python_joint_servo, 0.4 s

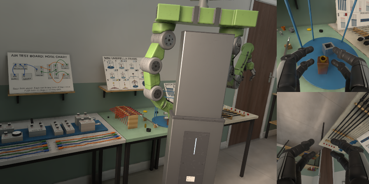R joints 43 -6 61 87 115 154 13, 429 -519 439, 35 -31 -88, 53 84 -9, 39, tips 18 -28 147, 18 27 146, -18 27 146, -18 -27 146. L joints -59 -26 26 63 81 73 0, 423 51 87, 91 16 -37, 17 -98 0, 46, tips 18 31 147, 18 -31 147, -18 -31 147, -18 31 147. Torso joints 806. Base. Camera -1236 337 639, 98 -1 -22, 0 -100 7
right.servo_j([0.750, -0.098, 1.070, 1.523, 2.014, 2.688, 0.229])
right.gripper.move(0.039)
right.move_thumb(0.018, -0.028, 0.147)
right.move_index(0.018, 0.027, 0.146)
right.move_middle(-0.018, 0.027, 0.146)
right.move_ring(-0.018, -0.027, 0.146)
left.servo_j([-1.029, -0.448, 0.446, 1.098, 1.416, 1.278, 0.002])
left.gripper.move(0.046)
left.move_thumb(0.018, 0.031, 0.147)
left.move_index(0.018, -0.031, 0.147)
left.move_middle(-0.018, -0.031, 0.147)
left.move_ring(-0.018, 0.031, 0.147)
torso.move(0.806)
base.move(0.000, 0.000, 0.000)

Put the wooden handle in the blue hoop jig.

right.move_index(0.018, 0.028, 0.147)
right.move_middle(-0.018, 0.028, 0.147)
right.move_ring(-0.018, -0.028, 0.147)
left.servo_j([-1.036, -0.440, 0.448, 1.090, 1.426, 1.296, -0.013])
left.gripper.move(0.029)
left.move_thumb(0.018, 0.026, 0.146)
left.move_index(0.018, -0.024, 0.146)
left.move_middle(-0.018, -0.024, 0.146)
left.move_ring(-0.018, 0.024, 0.146)
